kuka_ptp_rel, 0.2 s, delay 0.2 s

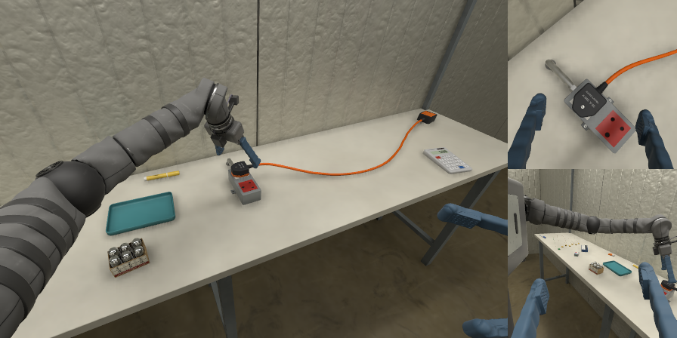R joints 3 30 38 134 -89 112 -84, 307 -228 308, 14 99 -9, 96 -11 27, 124. L joints 78 21 -67 62 -142 91 -14, 763 130 129, 39 -17 -91, -41 -91 0, 124. Camera 106 9 590, 79 8 -61, 10 -99 0

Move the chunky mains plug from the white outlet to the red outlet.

L: PTP_REL {A1 -0.98, A2 -1.48, A3 0.10, A4 -3.16, A5 0.31, A6 -2.36, A7 -0.67}
L: GRIP(84.0)
